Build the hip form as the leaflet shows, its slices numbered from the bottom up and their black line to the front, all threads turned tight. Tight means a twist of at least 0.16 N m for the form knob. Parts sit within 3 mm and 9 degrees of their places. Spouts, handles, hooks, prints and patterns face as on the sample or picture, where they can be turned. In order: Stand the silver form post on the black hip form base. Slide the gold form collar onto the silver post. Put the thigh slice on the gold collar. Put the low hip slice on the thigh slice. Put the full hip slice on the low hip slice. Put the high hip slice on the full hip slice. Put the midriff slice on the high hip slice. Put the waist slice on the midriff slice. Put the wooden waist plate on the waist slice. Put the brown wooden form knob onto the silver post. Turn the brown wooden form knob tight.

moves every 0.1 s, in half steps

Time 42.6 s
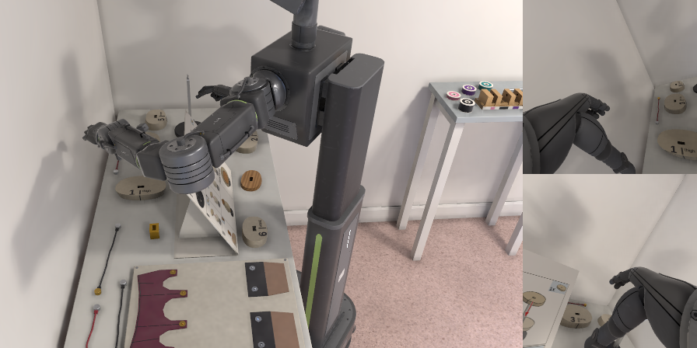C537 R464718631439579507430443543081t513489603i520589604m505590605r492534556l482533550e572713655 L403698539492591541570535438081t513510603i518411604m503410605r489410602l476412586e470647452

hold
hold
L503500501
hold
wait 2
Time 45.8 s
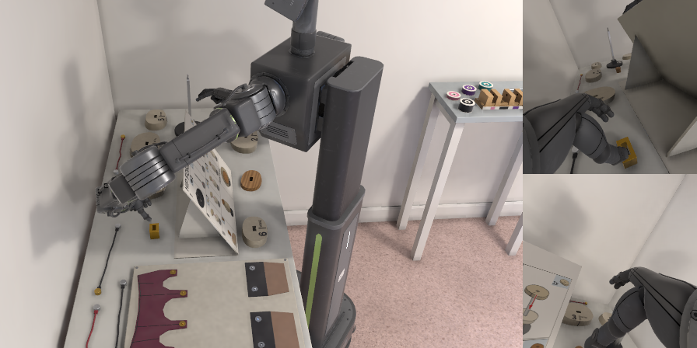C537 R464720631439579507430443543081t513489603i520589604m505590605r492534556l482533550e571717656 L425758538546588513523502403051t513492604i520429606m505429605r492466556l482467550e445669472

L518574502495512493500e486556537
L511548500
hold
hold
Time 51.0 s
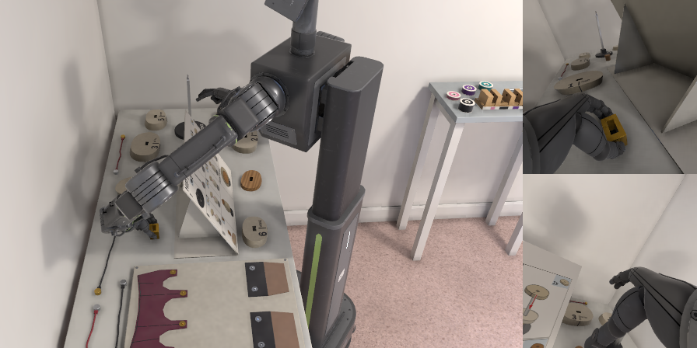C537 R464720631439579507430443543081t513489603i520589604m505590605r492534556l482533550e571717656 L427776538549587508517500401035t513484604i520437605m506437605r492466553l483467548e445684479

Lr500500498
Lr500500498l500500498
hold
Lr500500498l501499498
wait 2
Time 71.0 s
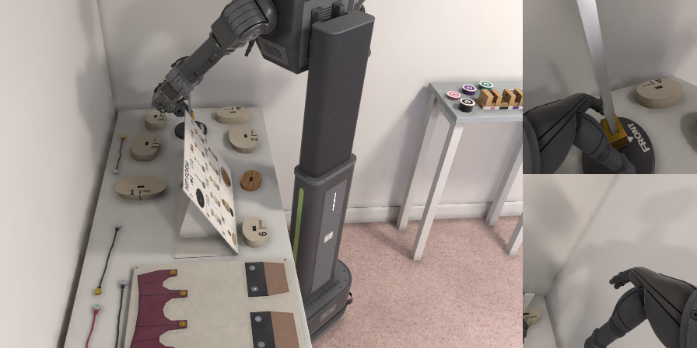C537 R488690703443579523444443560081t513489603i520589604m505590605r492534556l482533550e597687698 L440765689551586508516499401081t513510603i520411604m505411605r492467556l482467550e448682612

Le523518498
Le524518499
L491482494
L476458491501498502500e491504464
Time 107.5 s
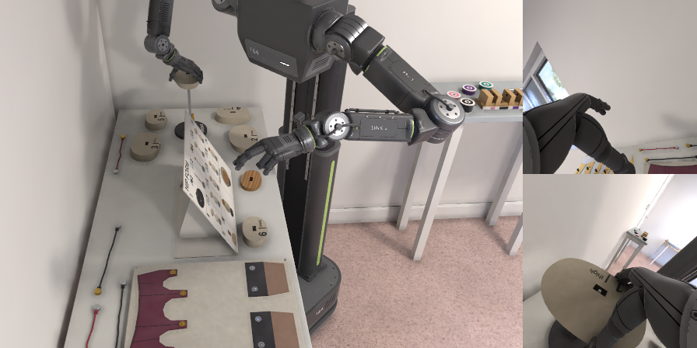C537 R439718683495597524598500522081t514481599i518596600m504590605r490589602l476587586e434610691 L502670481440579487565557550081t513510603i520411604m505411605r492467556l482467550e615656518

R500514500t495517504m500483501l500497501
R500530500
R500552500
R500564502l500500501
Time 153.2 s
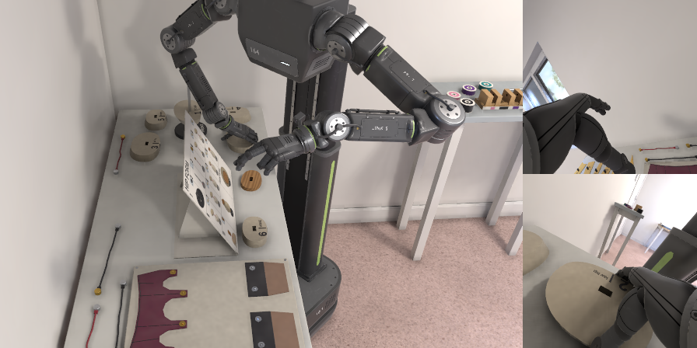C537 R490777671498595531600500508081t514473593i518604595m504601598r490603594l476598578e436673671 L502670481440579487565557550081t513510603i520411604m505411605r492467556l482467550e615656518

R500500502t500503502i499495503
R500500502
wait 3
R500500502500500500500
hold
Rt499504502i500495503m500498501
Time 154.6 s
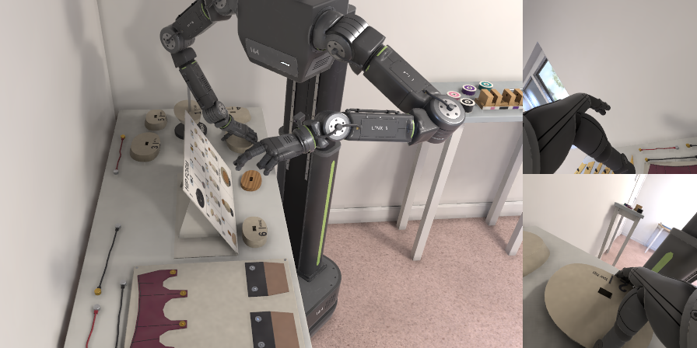C537 R490776671497595531600500508081t509475595i518603596m503600599r490603594l476597579e435672671 L502670481440579487565557550081t513510603i520411604m505411605r492467556l482467550e615656518

Rt498504502i499495502l500499501
Rt499503502i499494503m500497501
Rt499502502m499497501
hold
hold
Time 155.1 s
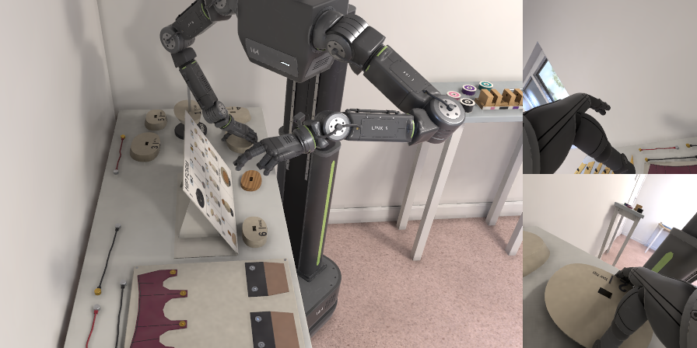C537 R490776671497595531600500508081t509475596i518602596m503600599r490603594l476597579e435672671 L502670481440579487565557550081t513510603i520411604m505411605r492467556l482467550e615656518

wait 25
Rt495501500i501495503m500496504r499496504
Rt495504502m500492504r499490505
Rt496504502i500495503r499488505
Rt497505502r498488504
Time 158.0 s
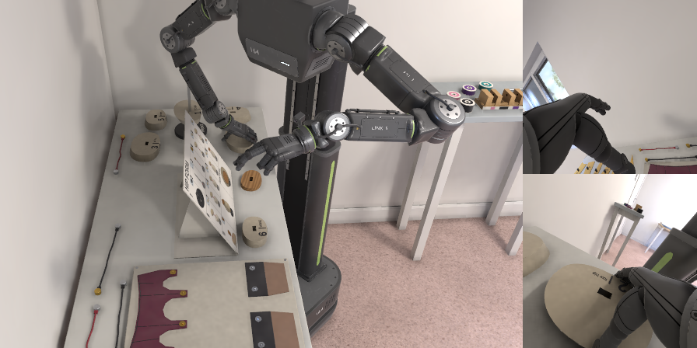C537 R490776671497595531600500508081t508475596i519602597m503599601r489598597l476597579e435672671 L502670481440579487565557550081t513510603i520411604m505411605r492467556l482467550e615656518

Rm500494501r496487504
Rt497505502i500496503r494487504
hold
Ri500495503r495487504
Rt496503501m501495501
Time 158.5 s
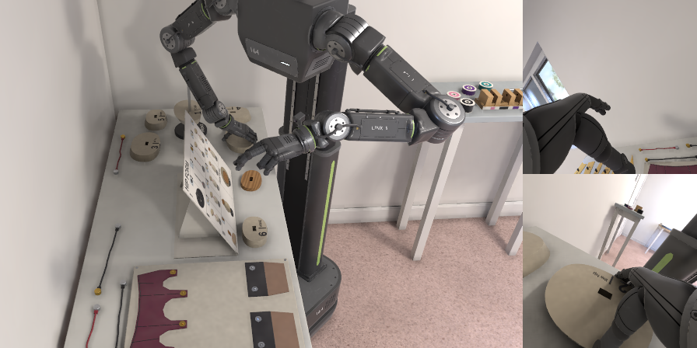C537 R490776671498595531600500509081t510476596i517603597m502599601r485596598l475596580e435672671 L502670481440579487565557550081t513510603i520411604m505411605r492467556l482467550e615656518

Rr497487504
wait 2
R500496500
R500490500
R500482500
R500478500
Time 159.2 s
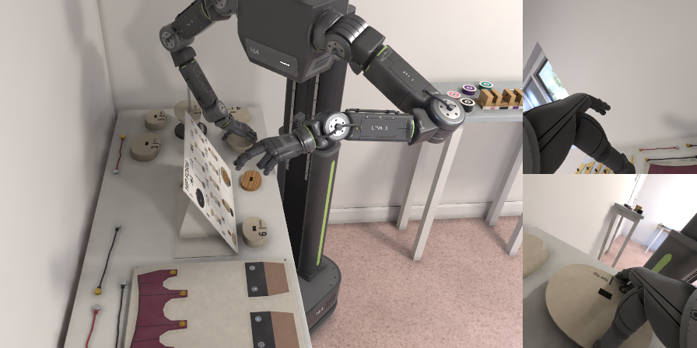C537 R490775671497595531600500508081t510476596i517602597m501599601r484596598l475596580e435671672 L502670481440579487565557550081t513510603i520411604m505411605r492467556l482467550e615656518

hold
R500490500
hold
hold
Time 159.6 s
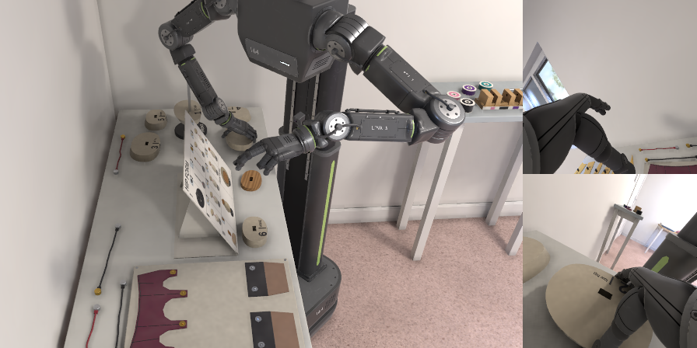C537 R490773671497595531600500508081t510476597i517603597m501599601r484595598l475596580e434670673 L502670481440579487565557550081t513510603i520411604m505411605r492467556l482467550e615656518

hold
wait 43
R502474502
R502448502
R499424504
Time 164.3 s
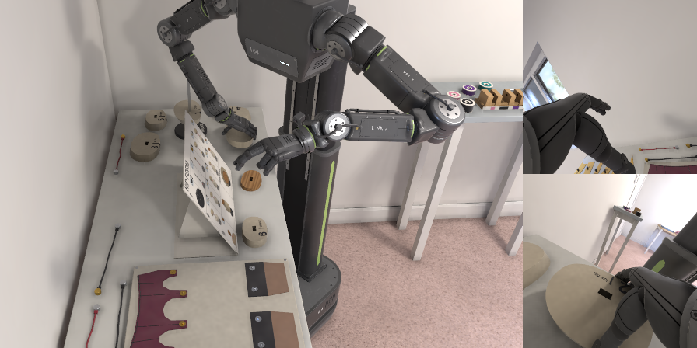C537 R490769671497595531600500508081t510476597i517603597m501599601r484595598l475596580e433667674 L502670481440579487565557550081t513510603i520411604m505411605r492467556l482467550e615656518

R495412505500500498500
R483398517501500496500
R469388529501502492500
R457380541502502488500
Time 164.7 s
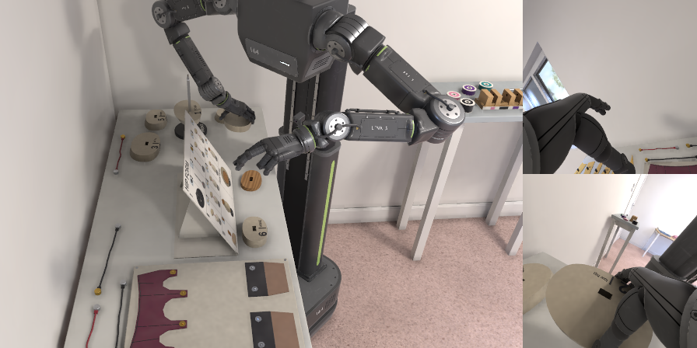C537 R487751674500595531600498508081t510476597i517603597m501599601r484595598l475596580e429654680 L502670481440579487565557550081t513510603i520411604m505411605r492467556l482467550e615656518

R449376548504502487500
R445374552504502487500
R443374551504502487500
R441374551502502486500
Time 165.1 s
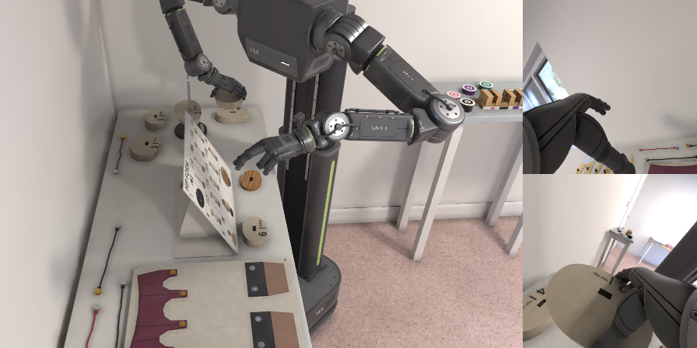C537 R478730682507594533599490507081t510476597i517603597m501599601r484595598l475596580e428630687 L502670481440579487565557550081t513510603i520411604m505411605r492467556l482467550e615656518

R437376548502500488500
R426382541e544360515
R416390531500496498500e551374510
R400402518499494504500e554394507
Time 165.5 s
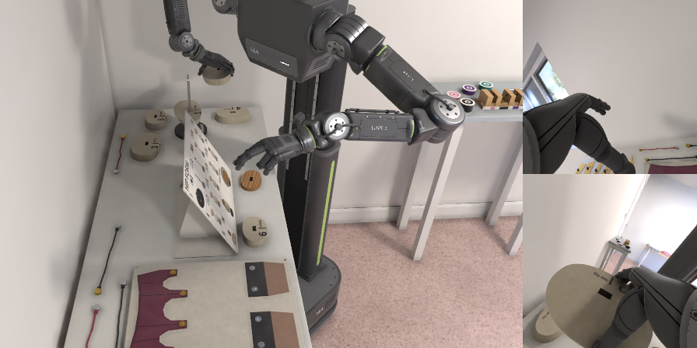C537 R465711688511594533599486508081t510476597i517603597m501599601r484595598l475596580e434606690 L502670481440579487565557550081t513510603i520411604m505411605r492467556l482467550e615656518

R390414506498492510500
R381430495498490514500
R385444487495488517500
R401458486495490515500
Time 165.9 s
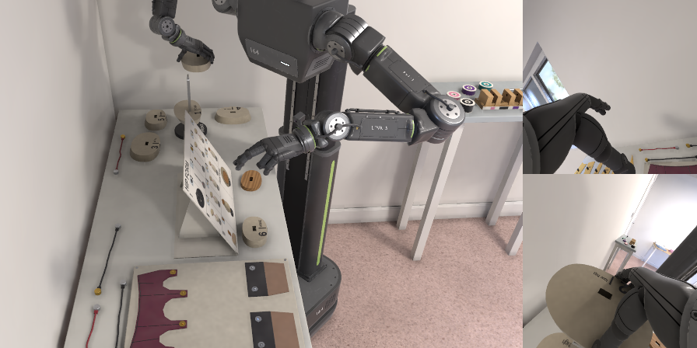C537 R446699687502595531599494514081t510476597i517603597m501599601r484595598l475596580e441594690 L502670481440579487565557550081t513510603i520411604m505411605r492467556l482467550e615656518

R425470490496492513500
R457482493
hold
R494496499
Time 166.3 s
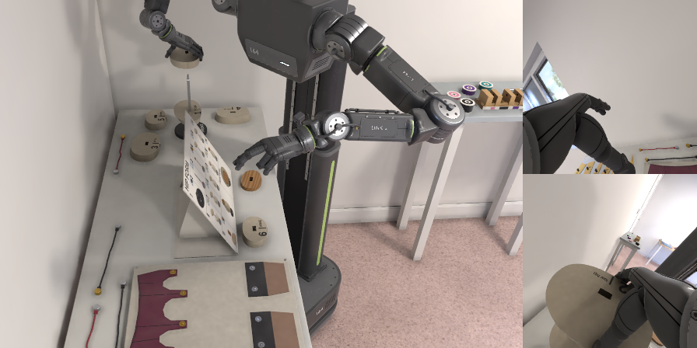C537 R438696686497595530599498516081t510476597i517603597m501599601r484595598l475596580e442592690 L502670481440579487565557550081t513510603i520411604m505411605r492467556l482467550e615656518

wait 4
R502500500
hold
R504500499
hold
hold
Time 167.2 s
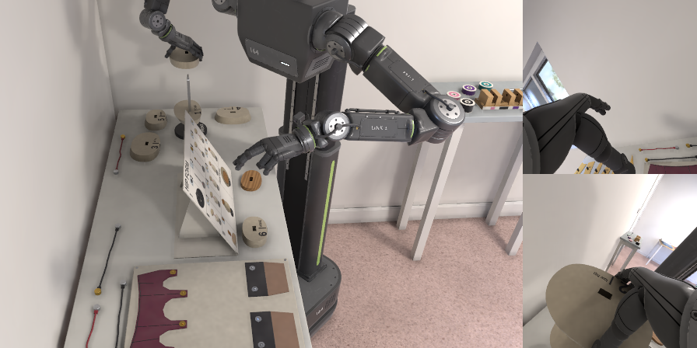C537 R438696686497595530599498516081t510476597i517603597m501599601r484595598l475596580e442592690 L502670481440579487565557550081t513510603i520411604m505411605r492467556l482467550e615656518

R502498500
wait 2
R500500500 L502500500
R502510500e502512502 L502512500e500512500
R502528500e502528502 L502528500e500528500
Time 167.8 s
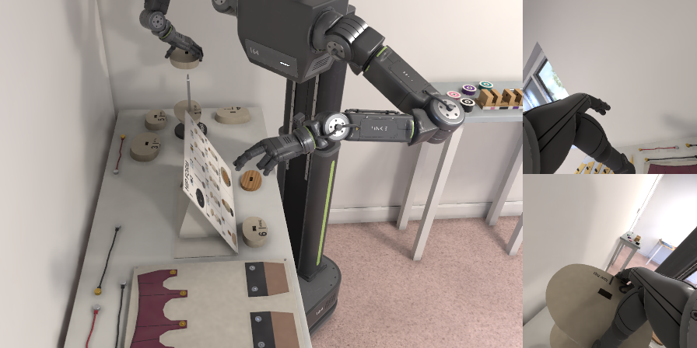C537 R438697686497595530599498516081t510476597i517603597m501599601r484595598l475596580e442592690 L502671481440579487565557550081t513510603i520411604m505411605r492467556l482467550e615657518

R502544500e502544500 L502544500e500546500
R502550500e502552500 L502550500e500552500
R500546500e502546500 L502546500e500548500
R502530500e502532500 L502532500
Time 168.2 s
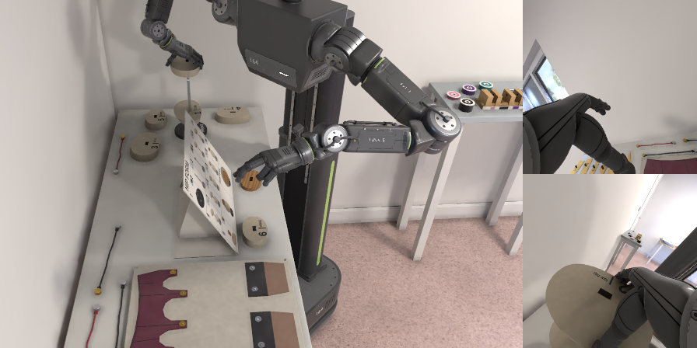C537 R438705686497595530599498516081t510476597i517603597m501599601r484595598l475596580e442600690 L502679481440579487565557550081t513510603i520411604m505411605r492467556l482467550e615664518

hold
hold
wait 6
R500500500
R500504500500498502500
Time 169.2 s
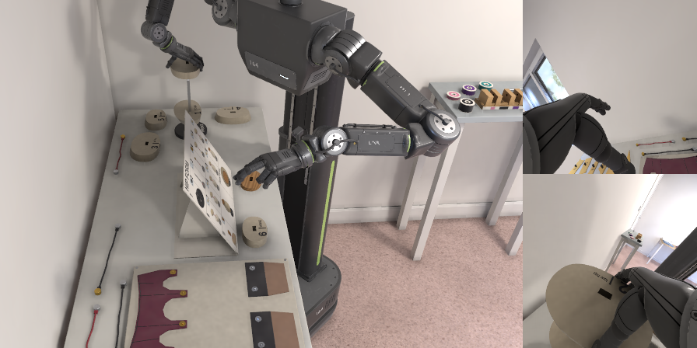C537 R438707686497595530599498516081t510476597i517603597m501599601r484595598l475596580e443602690 L502680481440579487565557550081t513510603i520411604m505411605r492467556l482467550e615666518

R500510500
R502512500
R502512500
R502512500502500500500
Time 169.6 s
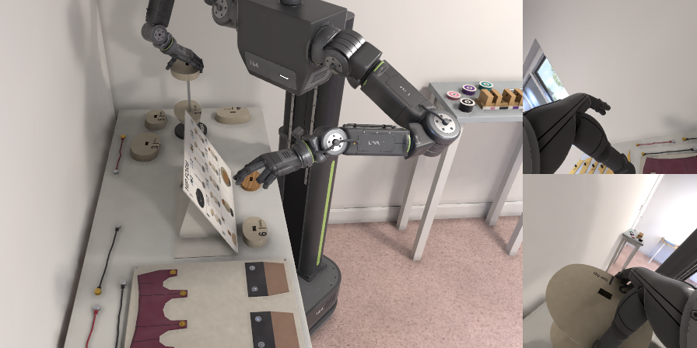C537 R438708686496595530599499517081t510476597i517603597m501599601r484595598l475596580e442603690 L502680481440579487565557550081t513510603i520411604m505411605r492467556l482467550e615666518

R500512500
R500512500
R500512500500500502500
R502512500
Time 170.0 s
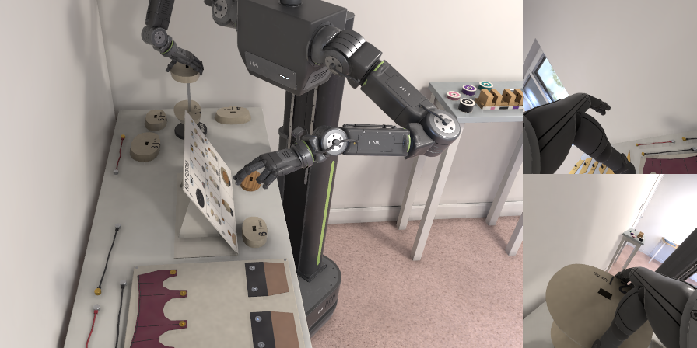C537 R438711686496595531599499517081t510476597i517603597m501599601r484595598l475596580e440605690 L502680481440579487565557550081t513510603i520411604m505411605r492467556l482467550e615666518

R502512500
R502512500
R502512500
R502512500
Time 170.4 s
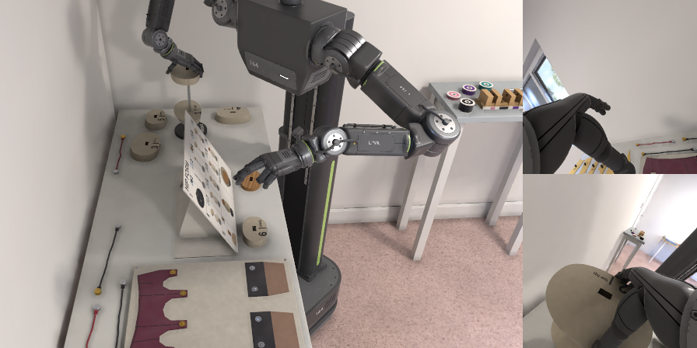C537 R438713686495595530599500517081t510476597i517603597m501599601r484595598l475596580e439607690 L502680481440579487565557550081t513510603i520411604m505411605r492467556l482467550e615666518

R502512500
R502512500
R502512500
R502512500
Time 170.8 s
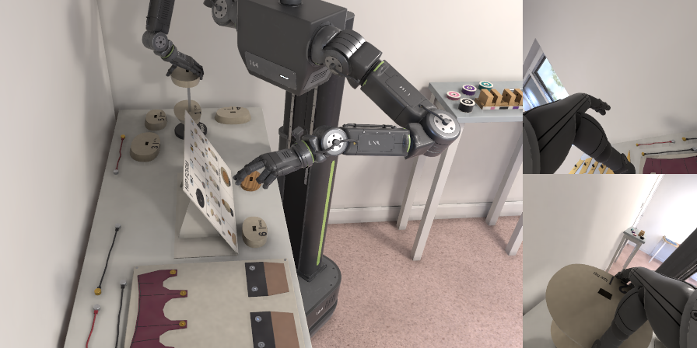C537 R438715686495595530599500517081t510476597i517603597m501599601r484595598l475596580e438609690 L502680481440579487565557550081t513510603i520411604m505411605r492467556l482467550e615666518

R502512500
R502512500
R502512502
hold
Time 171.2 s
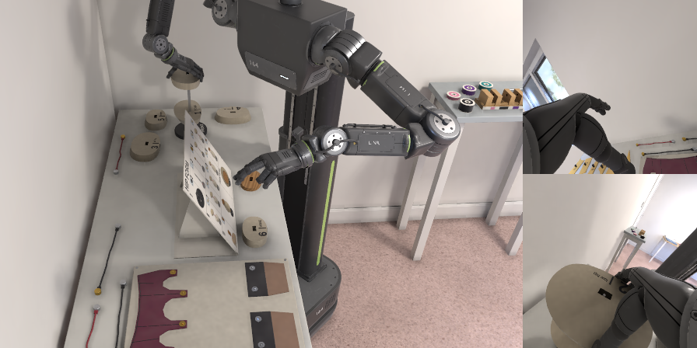C537 R438717686495595530599500517081t510476597i517603597m501599601r484595598l475596580e437610690 L502680481440579487565557550081t513510603i520411604m505411605r492467556l482467550e615666518

hold
hold
hold
R500514498
R500532498
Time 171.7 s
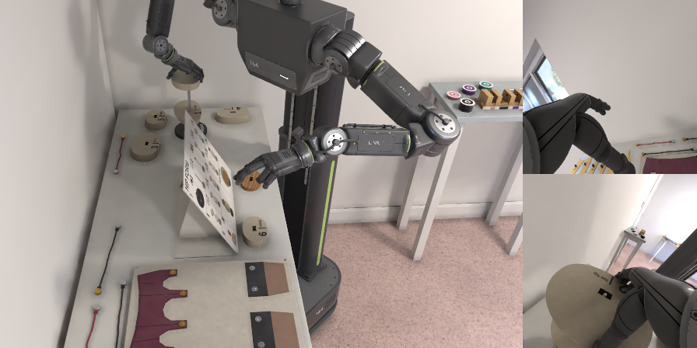C537 R438718686495595530599500517081t510476597i517603597m501599601r484595598l475596580e436611690 L502680481440579487565557550081t513510603i520411604m505411605r492467556l482467550e615666518

R500552498
R500566500
R502576500500498498500
R502582500
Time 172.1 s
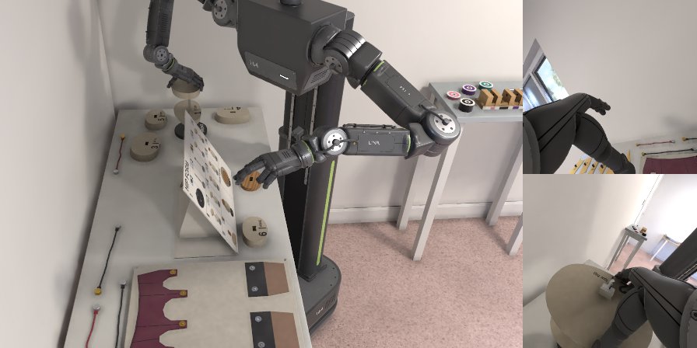C537 R438729686495595531599499517081t510476597i517603597m501599601r484595598l475596580e432620689 L502680481440579487565557550081t513510603i520411604m505411605r492467556l482467550e615666518

R502584500
R502584500
R502580500500500502500 L502498500
R502572500
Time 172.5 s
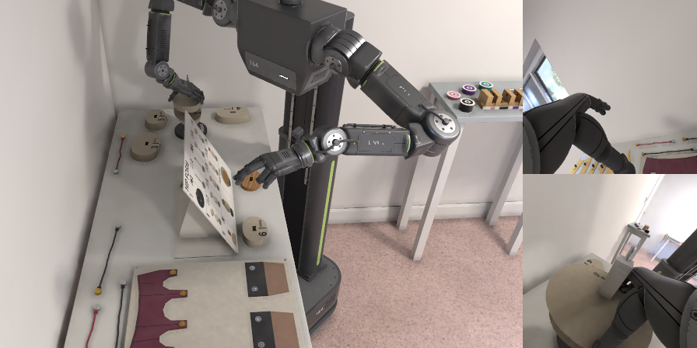C537 R438743686496595531598498518081t510476597i517603597m501599601r484595598l475596580e427633687 L502680481441579487565557550081t513510603i520411604m505411605r492467556l482467550e615666518

R502556498
R502538498
hold
hold
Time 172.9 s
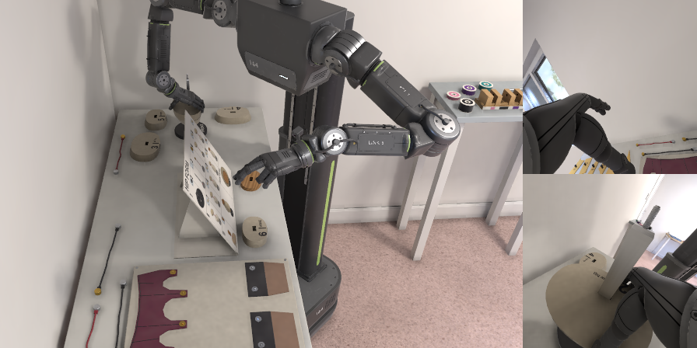C537 R438751686496595530598499518081t510476597i517603597m501599601r484595598l475596580e426640685 L502680481441579487565557550081t513510603i520411604m505411605r492467556l482467550e615666518

hold
R502500500
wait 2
Rt496502501i501496502m501497501r499494502l501500500
Rt499501500i500499500m500499500r500498501l501500500
Rt499500500i500501500m500501500r500501500l500501499
Rt499499499i500502499m500502499r499501499
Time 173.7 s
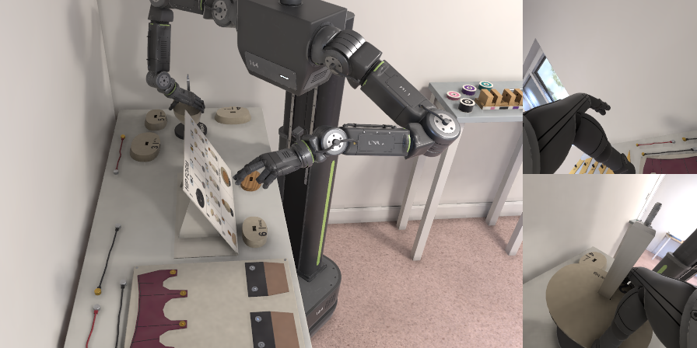C537 R438751686495595530598499518081t512476596i516604596m501600600r485597597l475596580e426641685 L502680481440579487565557550081t513510603i520411604m505411605r492467556l482467550e615666518

Rt497498498i500501499m500502498r499501499l500502498
Rt498498498m500502498r499501498
Rt500495495i500506494m501506495r501503498l500505495
Rt502494492i501508491m501510492r501511492l500507492
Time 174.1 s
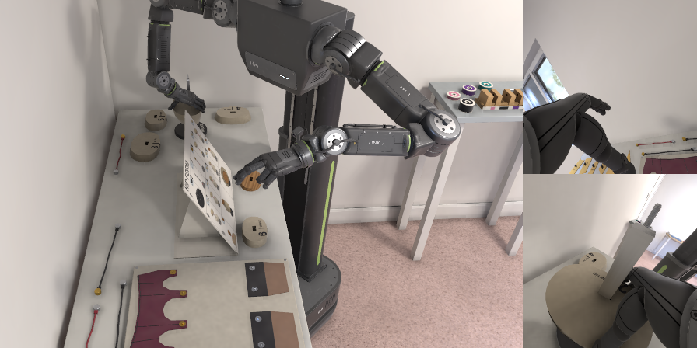C537 R438751686495595530598499518081t510472594i517605596m501603598r485599595l474597579e426640685 L502680481440579487565557550081t513510603i520411604m505411605r492467556l482467550e615666518

Rt502495492i501506492m502508493r501511493
Rt502498497i501504495r503508494l500504496
Ri501500499r504504497l500503497
Rt500500501l500503497
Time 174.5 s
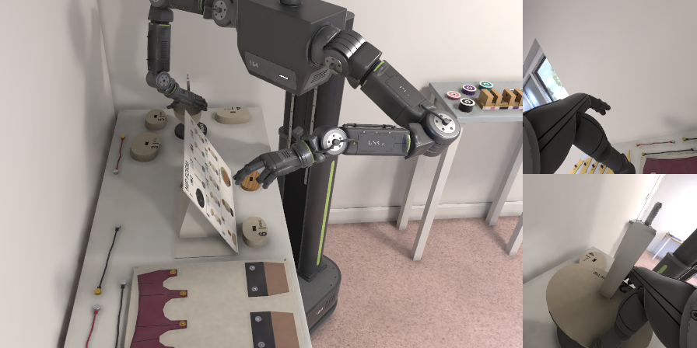C537 R438751686495595530598499518081t513469588i518612588m503611591r488610588l475603573e426641685 L502680481440579487565557550081t513510603i520411604m505411605r492467556l482467550e615666518

Rl499503496
Ri500499501
hold
hold
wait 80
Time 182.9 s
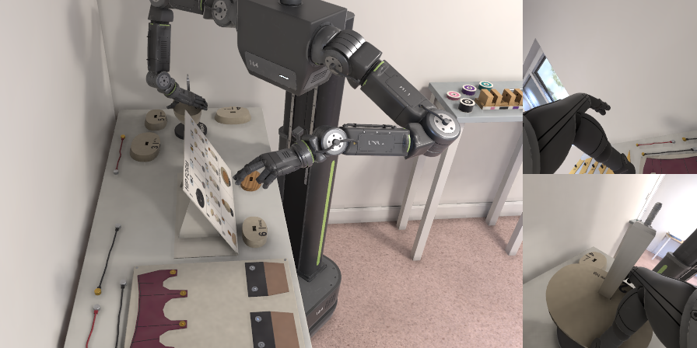C537 R438751686495595530598499518081t512469589i518610590m503611591r490611588l474606569e426641685 L502680481440579487565557550081t513510603i520411604m505411605r492467556l482467550e615666518

R501476494m500499500r500500501l501499501e510484512 Le500498500
R499454484500500498500
R490438452499496496500
R482434424499492492500
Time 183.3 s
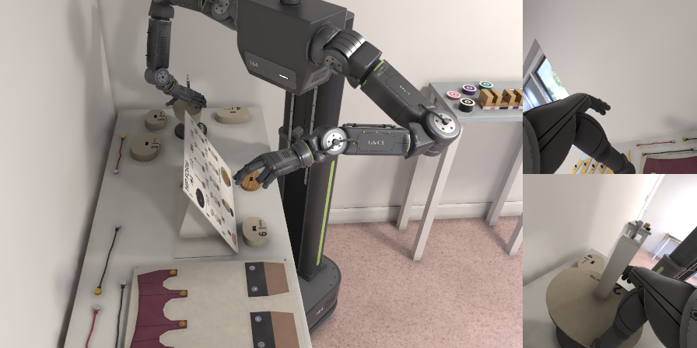C537 R437745683496595530598498518081t512469589i518610590m503610591r490611588l474605570e428637687 L502680481441579487565557550081t513510603i520411604m505411605r492467556l482467550e615666518

R470442400500488488500
R463450393502486488500
R468466412502490490500 L500500500
R478482440501494494500
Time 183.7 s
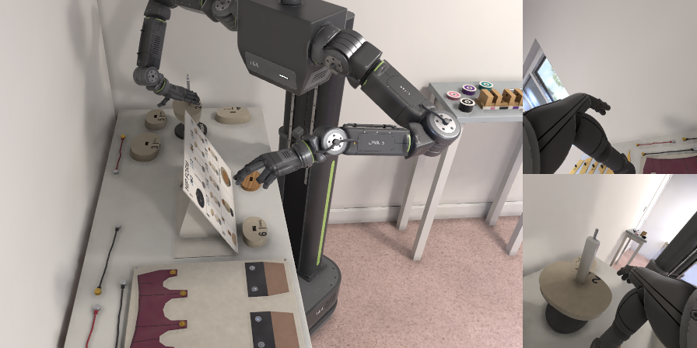C537 R432737667500595531597492525081t512469589i518610590m503610591r490611588l474605570e426639685 L502680481441579487565557550081t513510603i520411604m505411605r492467556l482467550e615666518

R484492463
R488496474498498498500
R490498476
R490500476498498498500
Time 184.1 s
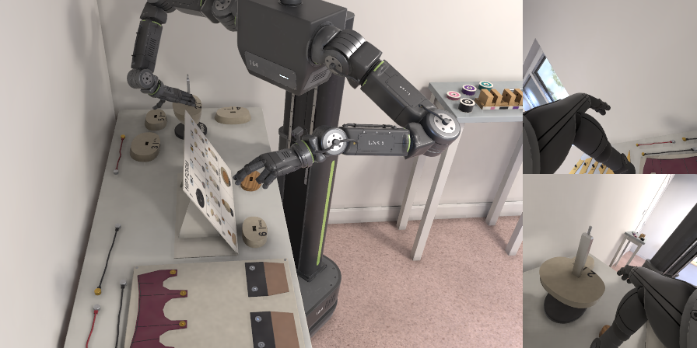C537 R429736661501595530596491526081t512469589i518610590m503610591r490611588l474605570e424641683 L502680481440579487565557550081t513510603i520411604m505411605r492467556l482467550e615666518

R488498476e488510486
R486496477500498498500e486506484
R486496477e483502481
R470508471500500502500e472502463
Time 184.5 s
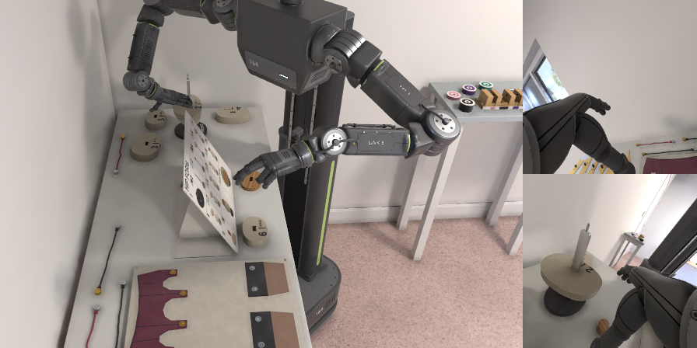C537 R427736657502595530596489527081t512469589i518610590m503610591r490611588l474605570e422642680 L502680481441579487565557550081t513510603i520411604m505411605r492467556l482467550e615666518

R446528461497506504500e459506439
R423554461495512507500e457518426
R411574473492516511500e462528423
R413590490491520515500
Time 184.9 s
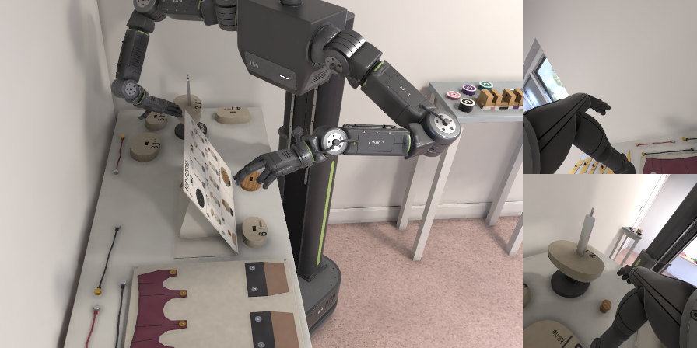C537 R416743651501596528597492522081t512469589i518610590m503610591r490611588l474605570e416645669 L502680481440579487565557550081t513510603i520411604m505411605r492467556l482467550e615666518

R415596500491522519500
R422598505491522519500
R432594507491520517500
R450584506492514513500
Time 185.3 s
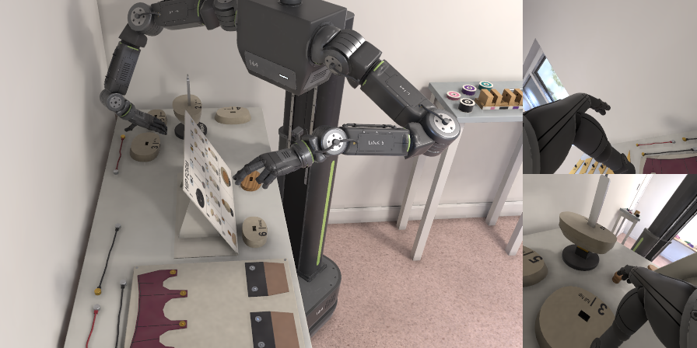C537 R402759651496597524600502510081t512469589i518610590m503610591r490611588l474605570e413655658 L502680481440579487565557550081t513510603i520411604m505411605r492467556l482467550e615666518

R471570505
R489548504
R500526502
hold
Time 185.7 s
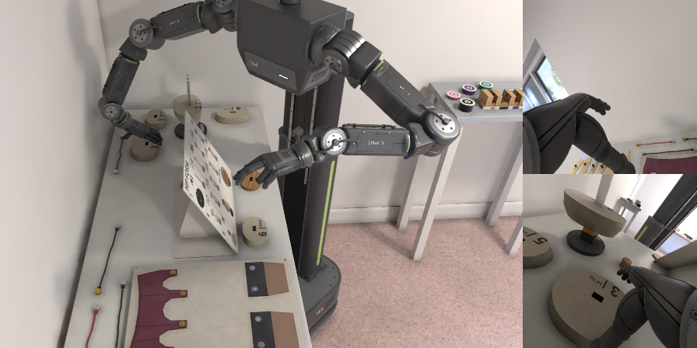C537 R398769651494597522600505506081t512469589i518610590m503610591r490611588l474605570e414664652 L502680481441579487565557550081t513510603i520411604m505411605r492467556l482467550e615666518

hold
hold
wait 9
R502500502
R502504502500502502500
